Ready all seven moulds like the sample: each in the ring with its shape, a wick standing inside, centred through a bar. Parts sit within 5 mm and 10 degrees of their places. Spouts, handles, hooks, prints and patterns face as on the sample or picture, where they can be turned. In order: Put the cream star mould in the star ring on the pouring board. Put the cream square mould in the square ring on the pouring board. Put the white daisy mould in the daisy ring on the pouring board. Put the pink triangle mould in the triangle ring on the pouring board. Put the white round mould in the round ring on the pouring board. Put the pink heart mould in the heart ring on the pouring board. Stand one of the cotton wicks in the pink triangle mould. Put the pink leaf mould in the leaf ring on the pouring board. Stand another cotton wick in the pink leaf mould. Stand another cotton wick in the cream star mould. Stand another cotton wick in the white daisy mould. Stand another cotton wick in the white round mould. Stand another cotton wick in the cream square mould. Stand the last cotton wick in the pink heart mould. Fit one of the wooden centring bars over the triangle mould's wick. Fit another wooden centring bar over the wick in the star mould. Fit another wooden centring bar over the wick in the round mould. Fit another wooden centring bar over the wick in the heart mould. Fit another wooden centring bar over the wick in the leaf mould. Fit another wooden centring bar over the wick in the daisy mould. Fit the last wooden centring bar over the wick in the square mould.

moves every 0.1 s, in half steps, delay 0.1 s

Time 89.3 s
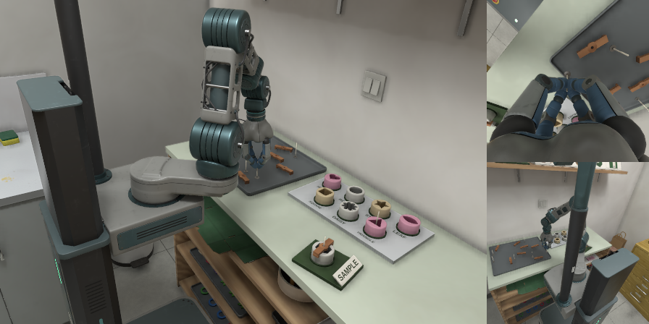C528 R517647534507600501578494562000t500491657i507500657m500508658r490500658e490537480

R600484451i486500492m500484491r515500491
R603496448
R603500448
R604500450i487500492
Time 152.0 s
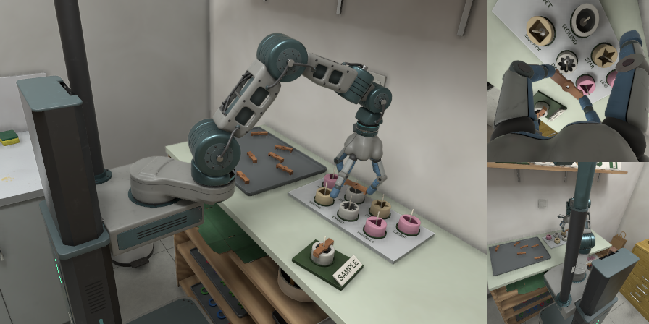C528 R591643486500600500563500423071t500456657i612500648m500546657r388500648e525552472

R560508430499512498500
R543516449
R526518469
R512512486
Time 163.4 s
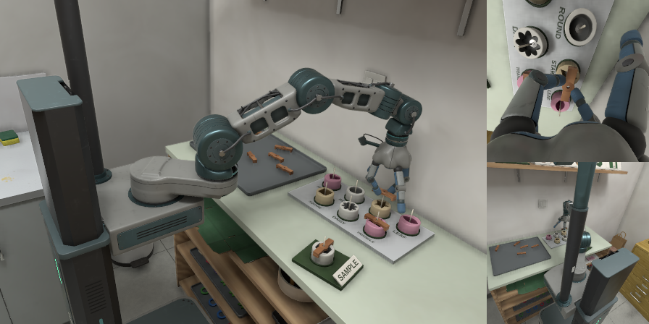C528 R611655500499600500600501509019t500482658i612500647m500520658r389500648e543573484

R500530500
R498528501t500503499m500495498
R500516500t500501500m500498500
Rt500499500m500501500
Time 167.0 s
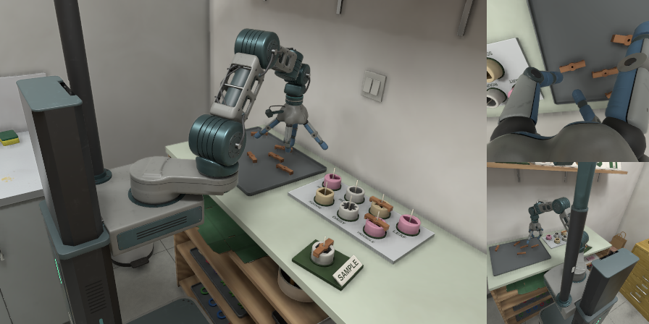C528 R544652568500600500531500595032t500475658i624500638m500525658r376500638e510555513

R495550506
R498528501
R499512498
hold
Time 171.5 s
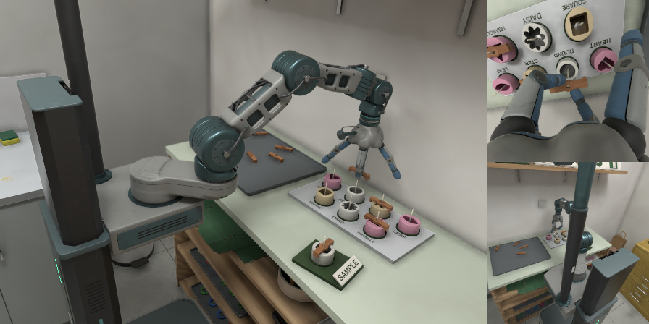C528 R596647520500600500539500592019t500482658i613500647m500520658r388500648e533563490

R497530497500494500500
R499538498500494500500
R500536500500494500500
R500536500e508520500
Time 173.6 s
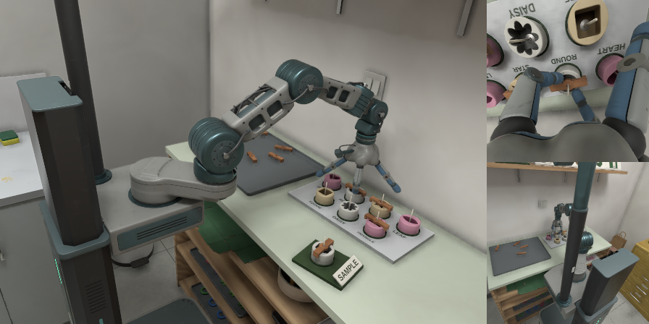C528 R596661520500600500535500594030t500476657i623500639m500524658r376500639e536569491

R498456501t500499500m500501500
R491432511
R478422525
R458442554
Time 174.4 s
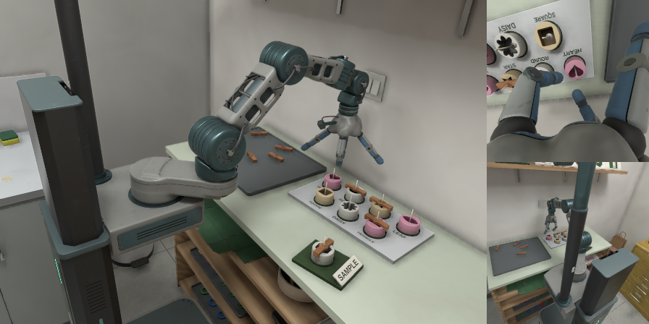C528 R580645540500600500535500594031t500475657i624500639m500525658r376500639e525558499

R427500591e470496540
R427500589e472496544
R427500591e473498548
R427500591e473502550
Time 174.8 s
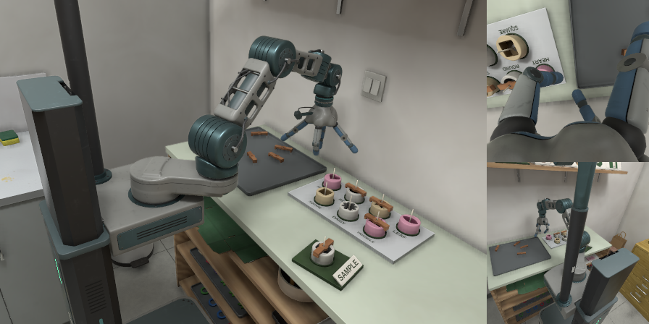C528 R562645561500600500535500594031t500475657i624500639m500525658r376500639e518557508

R428500588
R427500591
R427502591
R427506591
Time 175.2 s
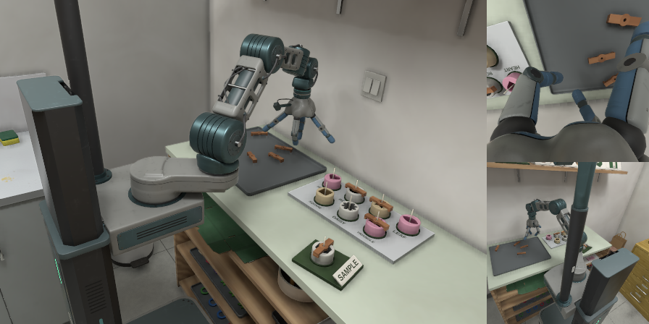C528 R549645578500600500535500594031t500475657i624500639m500525658r376500639e512558520

R432514585
R448540564
R468562541500502500500
R486562517
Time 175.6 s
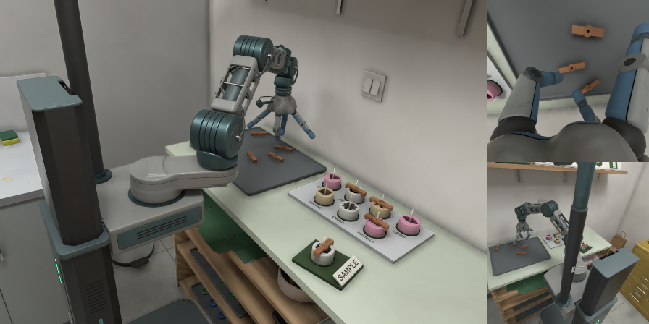C528 R537653592500600499535501594031t500475657i624500639m500525658r376500639e508562531

R495546506
R499526498
hold
R502502499
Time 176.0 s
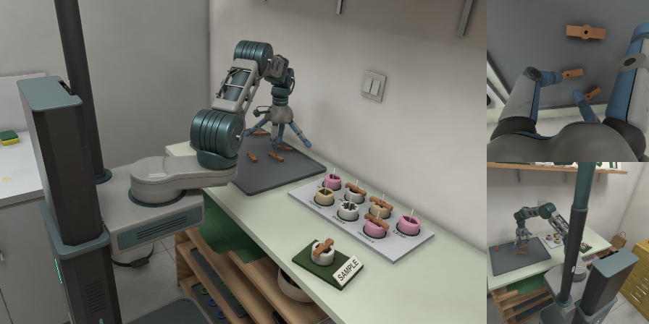C528 R537659593500600499535500594031t500475657i624500639m500525658r376500639e508565533

hold
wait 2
R500516500e502510499
R500534500e505522503
R500546500
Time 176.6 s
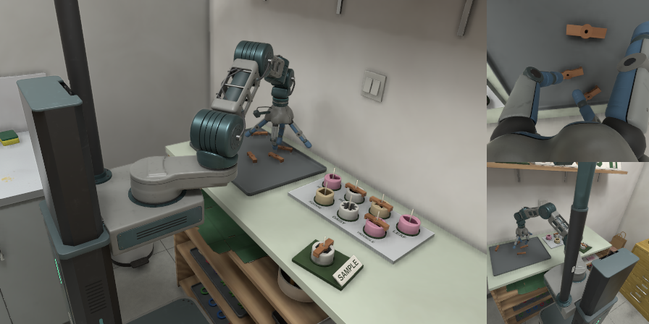C528 R537662592500600499535501594031t500475657i624500639m500525658r376500639e509567534

R500548500t500505500m500495500
R500540500500498500500
R500528500t500505500m500495500
R500514500t500505500m500495500
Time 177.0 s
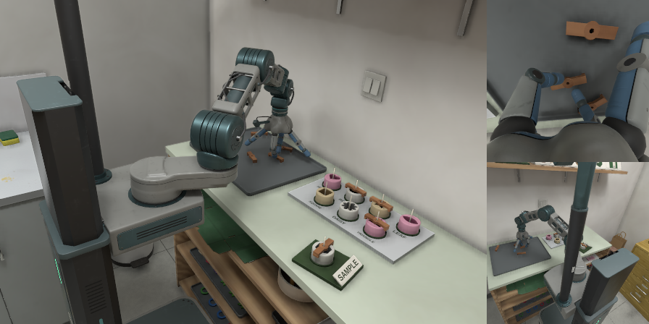C528 R537671593500600499535501594023t500479657i624500639m500521658r376500639e510571536

Rt500505500m500495500
Rt500502499m500496498
Rt500502498i497500503m500495497r503500503
Ri496500504r504500504
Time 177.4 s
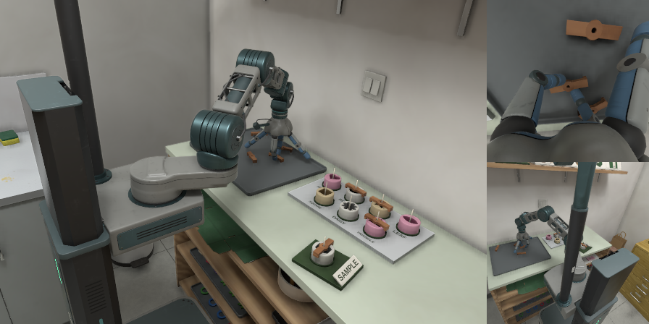C528 R537672593500600499534501594020t500481658i624500639m500520658r376500639e510571536

Ri495500504r505500504
R499496498i496500503r504500503
R499482498
R500464500i495500504r505500504
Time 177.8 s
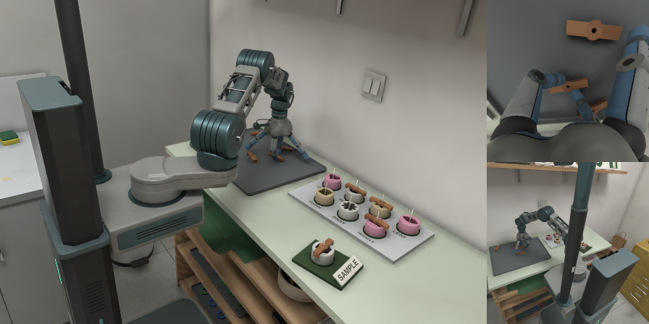C528 R537670592500600499534501594020t500481657i618500643m500520657r382500643e510571535

R500440500i494500504r506500504
R501420498
R508406491500502500500
R516406483
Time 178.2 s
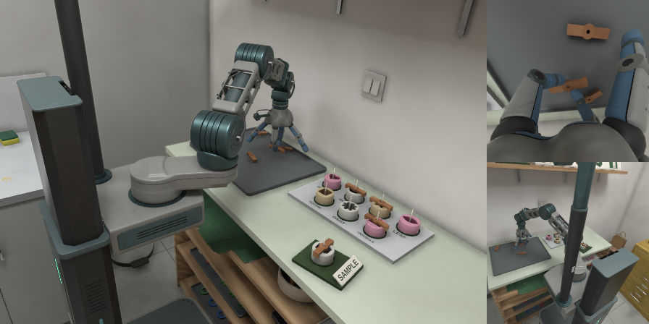C528 R537655592500600500535500594020t500481657i612500647m500520657r388500647e508563531

R532426461500502500500
R549454441
R563478425
R568494419498502501500
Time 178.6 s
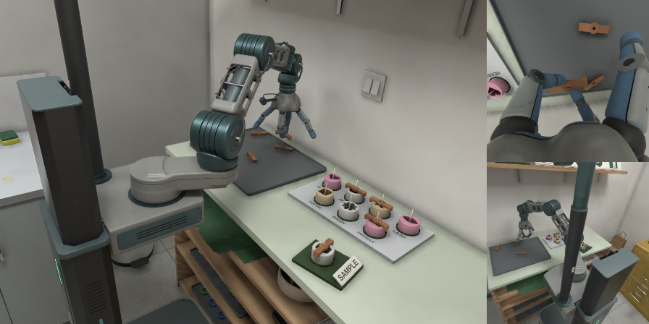C528 R545644583500600500536500593020t500481657i612500648m500520657r388500648e511557521

R568500419e528500448
R568502419500502500500
R568500419
R568500419500502500500
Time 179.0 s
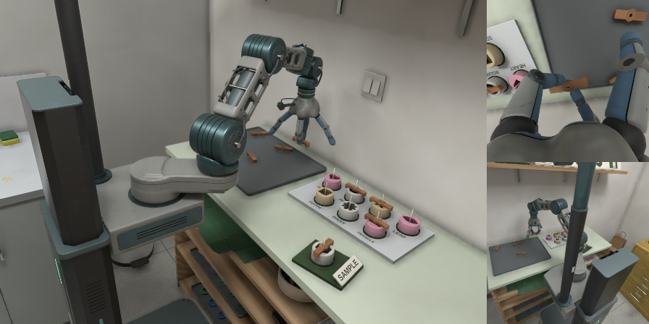C528 R561643563500600500537500593020t500481657i612500648m500520657r388500648e517557511

R568500419
R568502419500504500500
R561504425
R554510436
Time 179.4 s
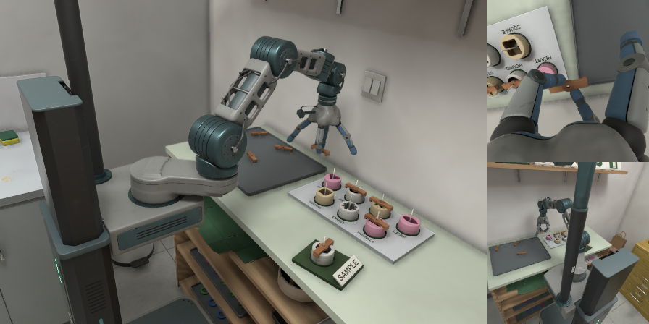C528 R575644547500600500539500592020t500481657i612500648m500520657r388500648e523557502

R539514455
R525516472
R511512488
hold
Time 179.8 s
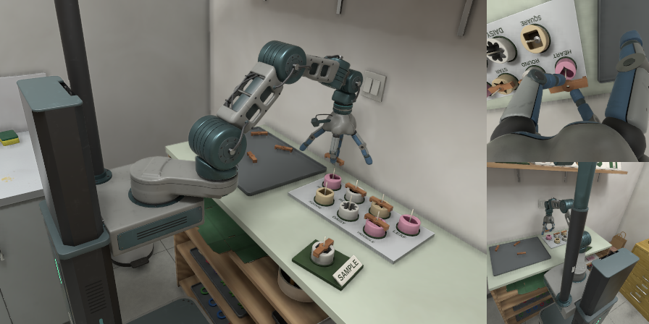C528 R581647540500600500539500592020t500481657i612500648m500520657r388500648e526559499

R499500498
hold
hold
hold
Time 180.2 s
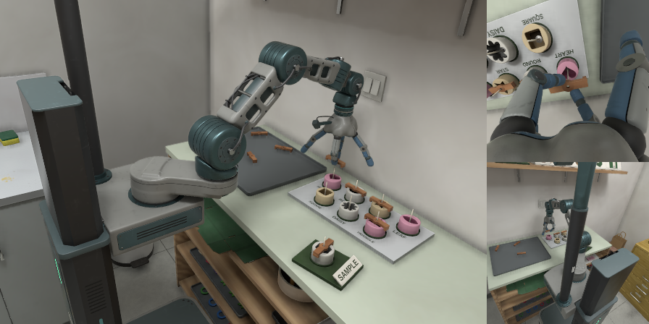C528 R581647540500600500539500592020t500481657i612500648m500520657r388500648e526559499

R500516500500498500500
R500532500500496500500
R500538500500494500500
R500536500
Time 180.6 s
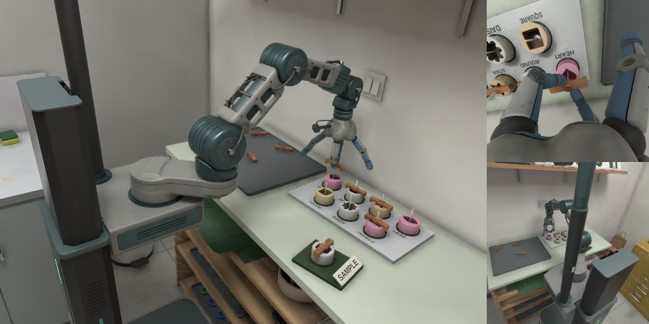C528 R581652540500600500536500593020t500481657i612500648m500520657r388500648e527561500

R500536500500496500500
R499536498
R500532500
R500526500t500502499m500497498
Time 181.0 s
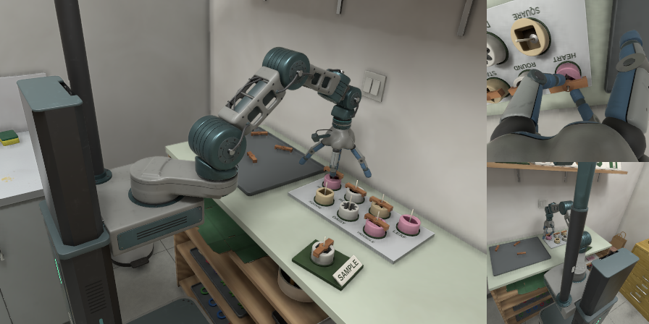C528 R581660540500600500535500594020t500481657i612500648m500520657r388500648e529564501

R500516500t500501500m500499500e504512499
Rt500499500m500501500
Rt500497500m500503500
Rt500496500m500503500
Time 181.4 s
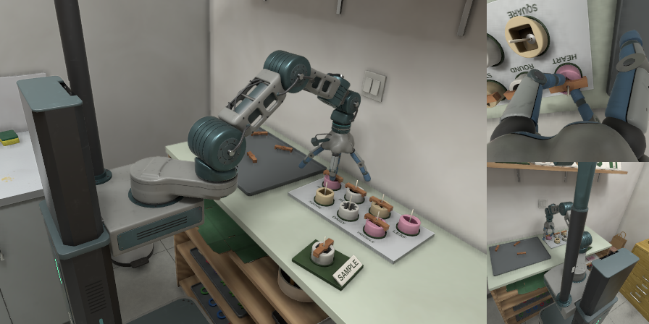C528 R581662540500600500535500594024t500479657i612500648m500522657r388500648e529565501

Ri501500499m500503500r499500499
Ri506500496r494500496
Ri508500494r492500494
Ri509500493r491500493
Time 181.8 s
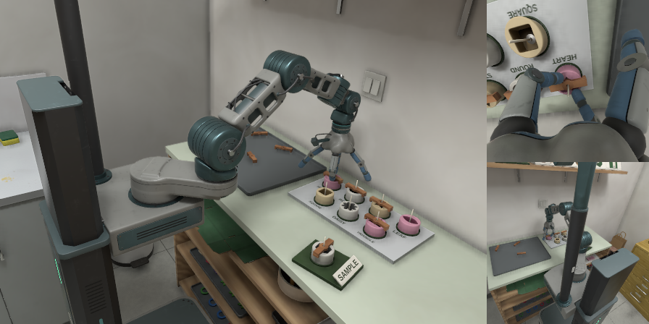C528 R581662540500600500535500594029t500476658i617500643m500524658r383500643e529565501

Ri507500494r493500494
hold
Ri503500498r497500498
hold
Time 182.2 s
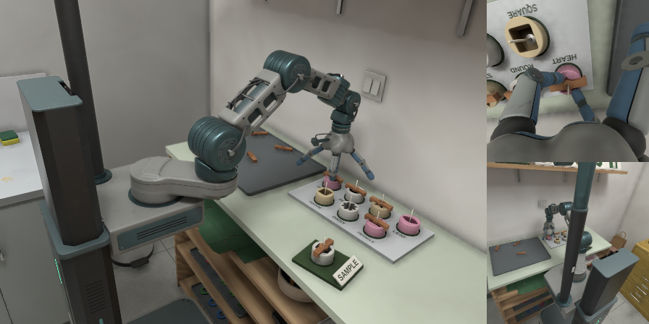C528 R581662540500600500535500594029t500476658i623500639m500524658r377500639e529565501

R500496500
R500480500
R498458501t500499500m500501500
R495432504
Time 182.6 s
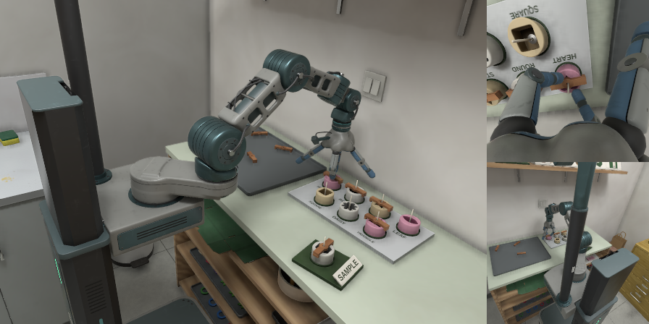C528 R581656540500600500535500594030t500476658i624500638m500524658r376500638e528563500

R484418511500502500500t500499500
R458438534499506498500
R429468555497510497500
R414490568497512497500
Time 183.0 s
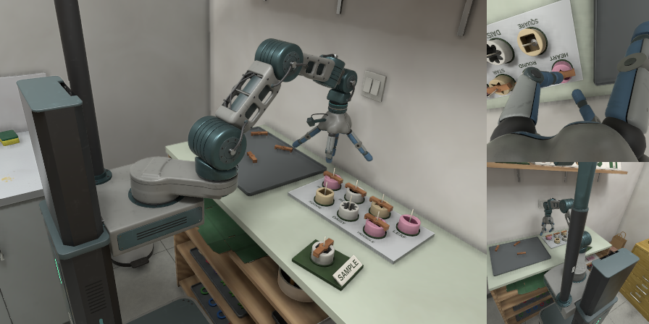C528 R571645548502600499540500592031t500475658i624500638m500525658r376500638e521556501

R412496568497514497500
R411500566499514498500
R412500568499514498500e461494531
R412500568497514497500e460498535
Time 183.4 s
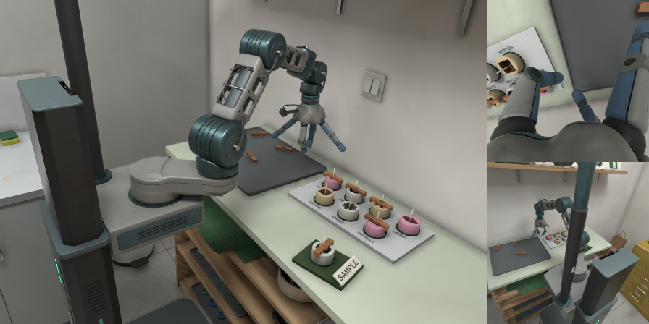C528 R554645560504600498548500588031t500475658i624500638m500525658r376500638e511553508

R412500568497512497500
R410500569498512499500
R411500566498514499500
R411500566497514497500
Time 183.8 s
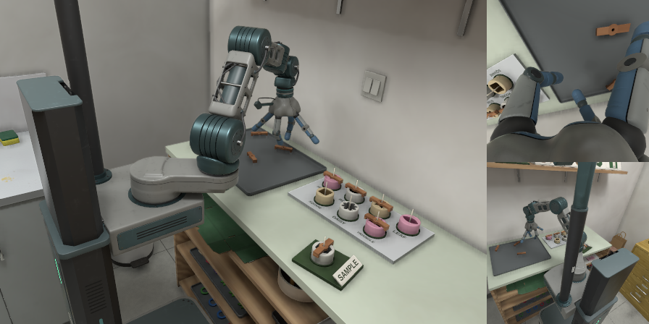C528 R533644576506600495558501582031t500475658i624500638m500525658r376500638e503552517

R412502568499512496500
R412508568499512496500
R417520563498512499500
R440544545
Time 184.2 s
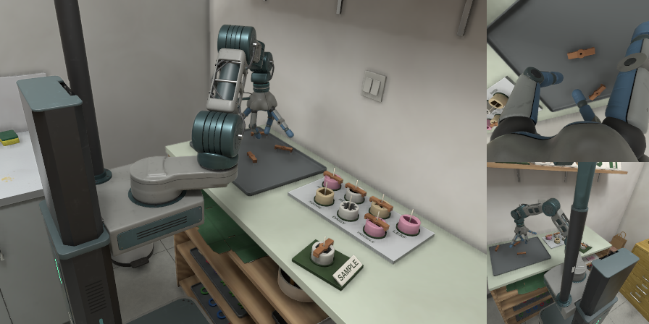C528 R517646588508599493564500577031t500475658i624500638m500525658r376500638e494554529

R468566524500502500500e493534533
R490562507
R498544501
R500524500
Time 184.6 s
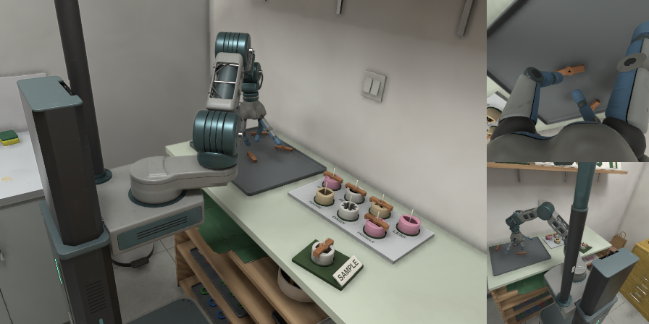C528 R513658591508599493565500576031t500475658i624500638m500525658r376500638e494560534

hold
R502502499
R500500500
hold
hold
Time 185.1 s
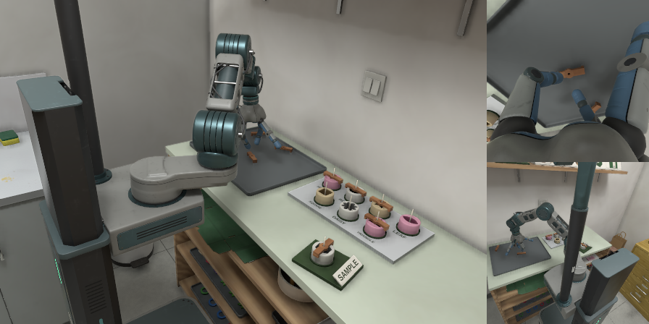C528 R513660592508599493565500576031t500475658i624500638m500525658r376500638e494560534

R499516498
R499534498
R500546500
R500546500t500505500m500495500
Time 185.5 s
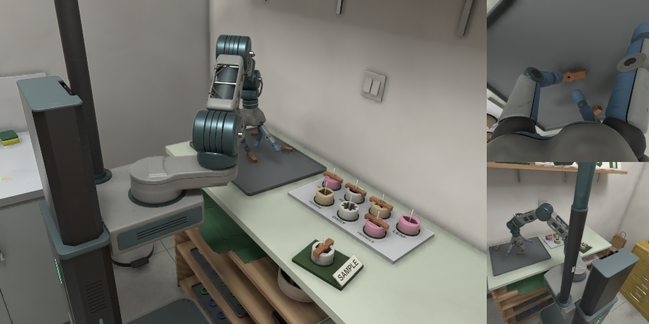C528 R512666591508599493565500576031t500475658i624500638m500525658r376500638e494563536

R500538500
R500528500t500505500m500494500
R500514500t500505500m500494500
Rt500503500m500499500
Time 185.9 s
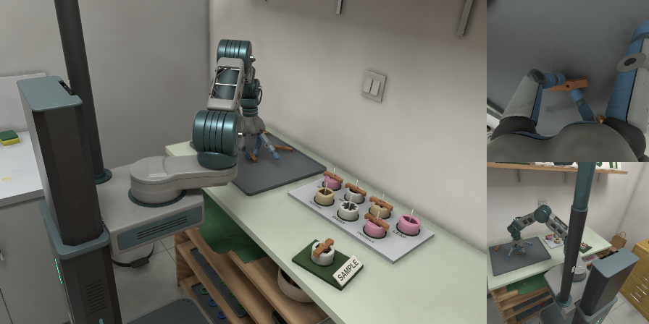C528 R512672591508599493565500576021t500480658i624500638m500520658r376500638e495565538

Rt500503498i499500501m500495497r501500501
Ri497500503m500494497r503500503
Rt500504498i495500504m500492497r505500504
Ri495500504r505500504
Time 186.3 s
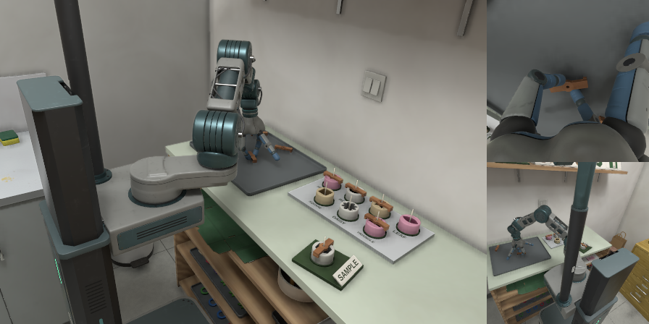C528 R512672591508599493565500576019t500481657i620500642m500519658r380500642e495565538

R500496500i496500503r504500503
R500480500i494500505r506500505
R500460500i494500505r506500505
R501434498
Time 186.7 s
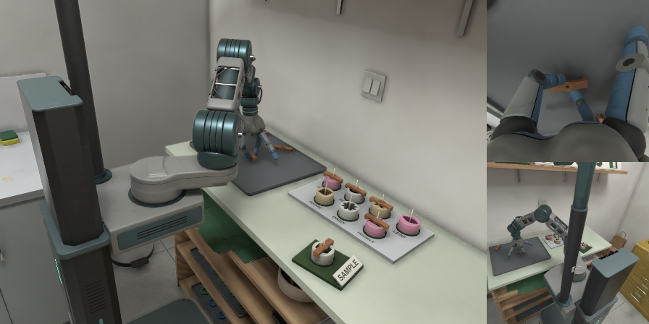C528 R512668591508599493565500576019t500481658i615500646m500519658r385500646e494563537

R503414497i500500499r500500499
R511402488500498500500i503500498r497500498
R521402479500496500500i502500499r498500499
R543430456498496501500i498500502r502500501
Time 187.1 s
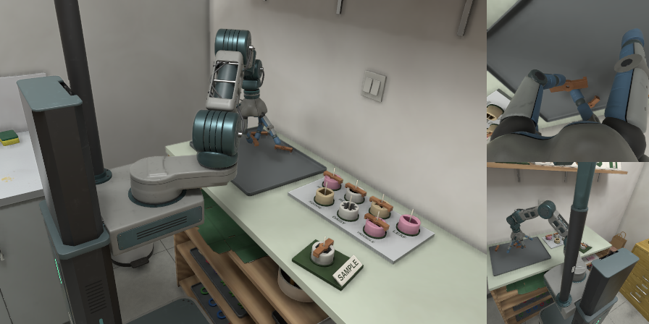C528 R516646588508600494563500577019t500481658i615500646m500519658r385500646e494555529

R564464437498494501500i500500499r500500499
R579488424500494500500i502500498r500500499
R581496421499494498500r502500501
R581500421498494499500e529498445
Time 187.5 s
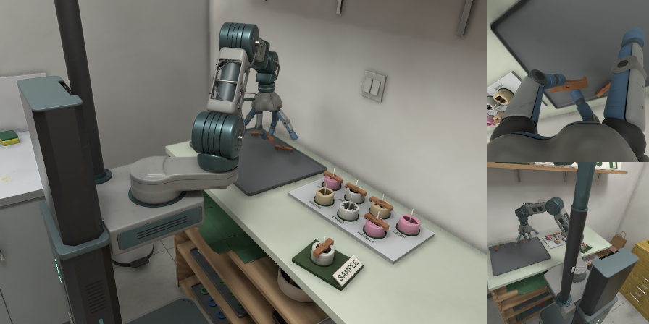C528 R530643574508599494560500580019t500481658i616500645m500519658r386500646e499550517

R579500422498494501500
R580500419500494500500
R578500420500494500500
R579500422499494498500
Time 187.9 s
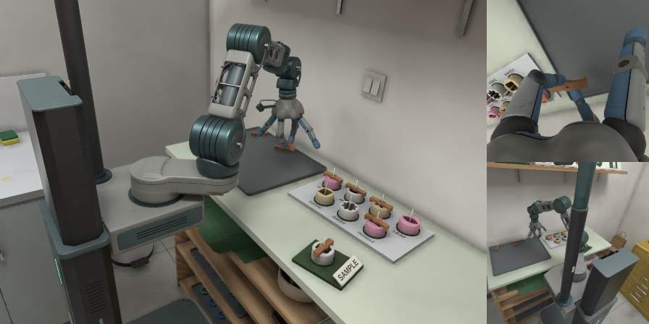C528 R549643556508599494556500583019t500481658i617500645m500519658r388500648e506550506

R581500421499494498500
R581500421500494500500
R579500422500494500500
R579500422499494498500
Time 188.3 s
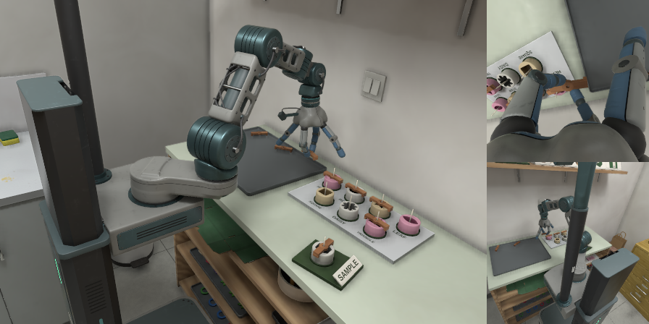C528 R566643539509599495552500586019t500481658i617500645m500519658r388500648e512550498

R579498422499494498500
R579498422500494500500
R580500419498496501500
R581500421499494498500
